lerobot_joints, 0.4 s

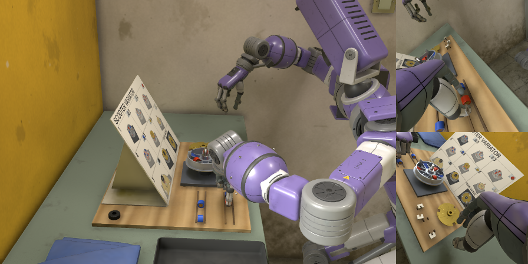R joints 127 83 -73 122 96 -67 5, 471 -271 149, 0 0 -100, 82 57 0, 29, tips 15 25 124, 23 69 126, 6 69 125, -10 40 66. L joints 113 61 -79 116 105 -62 -39, 452 131 35, 0 1 -100, -4 100 1, 14, tips 15 -26 124, 15 -67 125, 6 -44 74, -10 -40 66. Torso joints 253. Base. Camera 441 1114 657, 9 -91 -40, -99 -11 2
{"right_j1.pos": 126.7, "right_j2.pos": 83.0, "right_j3.pos": -73.3, "right_j4.pos": 121.6, "right_j5.pos": 95.9, "right_j6.pos": -67.4, "right_j7.pos": 4.9, "right_grip.pos": 30, "right_thumb_x.pos": 14.7, "right_thumb_y.pos": 25.0, "right_thumb_z.pos": 124.3, "right_index_x.pos": 23.5, "right_index_y.pos": 68.5, "right_index_z.pos": 125.6, "right_middle_x.pos": 6.1, "right_middle_y.pos": 68.5, "right_middle_z.pos": 125.1, "right_ring_x.pos": -9.9, "right_ring_y.pos": 40.1, "right_ring_z.pos": 65.6, "left_j1.pos": 112.9, "left_j2.pos": 60.7, "left_j3.pos": -78.9, "left_j4.pos": 115.5, "left_j5.pos": 105.3, "left_j6.pos": -62.0, "left_j7.pos": -38.5, "left_grip.pos": 14, "left_thumb_x.pos": 14.6, "left_thumb_y.pos": -26.3, "left_thumb_z.pos": 124.3, "left_index_x.pos": 15.0, "left_index_y.pos": -66.8, "left_index_z.pos": 125.0, "left_middle_x.pos": 6.3, "left_middle_y.pos": -43.6, "left_middle_z.pos": 73.9, "left_ring_x.pos": -10.3, "left_ring_y.pos": -39.9, "left_ring_z.pos": 66.3, "t1.pos": 253.5, "forward.pos": 0.0, "left.pos": 0.0, "turn_left.pos": 0.0}

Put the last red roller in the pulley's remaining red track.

{"right_j1.pos": 126.7, "right_j2.pos": 83.0, "right_j3.pos": -73.3, "right_j4.pos": 121.6, "right_j5.pos": 95.9, "right_j6.pos": -67.4, "right_j7.pos": 4.9, "right_grip.pos": 30, "right_thumb_x.pos": 14.9, "right_thumb_y.pos": 25.1, "right_thumb_z.pos": 124.3, "right_index_x.pos": 23.4, "right_index_y.pos": 68.5, "right_index_z.pos": 125.6, "right_middle_x.pos": 6.1, "right_middle_y.pos": 68.7, "right_middle_z.pos": 125.2, "right_ring_x.pos": -9.9, "right_ring_y.pos": 40.7, "right_ring_z.pos": 65.2, "left_j1.pos": 112.8, "left_j2.pos": 60.7, "left_j3.pos": -78.9, "left_j4.pos": 115.5, "left_j5.pos": 105.1, "left_j6.pos": -61.8, "left_j7.pos": -38.6, "left_grip.pos": 8, "left_thumb_x.pos": 14.6, "left_thumb_y.pos": -31.3, "left_thumb_z.pos": 124.3, "left_index_x.pos": 15.0, "left_index_y.pos": -62.8, "left_index_z.pos": 125.0, "left_middle_x.pos": 6.2, "left_middle_y.pos": -43.7, "left_middle_z.pos": 74.0, "left_ring_x.pos": -10.3, "left_ring_y.pos": -39.8, "left_ring_z.pos": 65.7, "t1.pos": 253.5, "forward.pos": 0.0, "left.pos": 0.0, "turn_left.pos": 0.0}
